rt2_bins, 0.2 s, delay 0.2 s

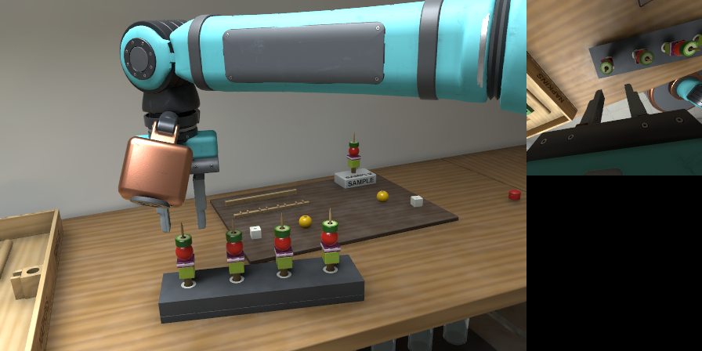R 409 574 160, 0 0 -100, 7 -100 0, 38. Base. Camera -182 475 419, 95 -3 -32, -4 -100 -5

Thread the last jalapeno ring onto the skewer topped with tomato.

0 102 121 142 128 128 128 167 128 128 128
